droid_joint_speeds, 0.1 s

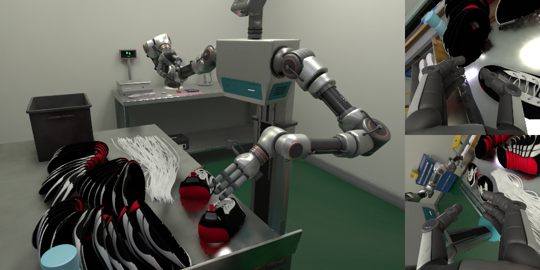R joints 11 65 16 134 -66 76 -69, 350 -229 441, 25 78 -57, 55 -60 -58, 38, tips 0 -29 145, 23 27 147, 0 27 147, -23 27 147. L joints -8 54 2 112 -127 42 -126, 559 381 163, 78 -22 -58, -55 -67 -49, 29, tips 0 24 145, 23 -22 147, 0 -23 147, -23 -22 147. Torso joints 731. Base. Camera 1072 1010 611, -55 -77 -32, -81 59 -1

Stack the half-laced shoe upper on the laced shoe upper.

[0.00, 0.00, -0.01, 0.00, 0.00, 0.00, 0.00, 0.70, 0.000, 0.000, 0.000, 0.000, 0.000, 0.000, 0.000, 0.000, 0.000, 0.000, 0.000, 0.000, 0.16, -0.20, -0.01, 0.59, -0.29, 0.69, 0.72, 0.76, 0.000, 0.000, 0.000, 0.000, 0.000, 0.000, 0.000, 0.000, 0.000, 0.000, 0.000, 0.000, 0.000, 0.000, 0.000, 0.00]
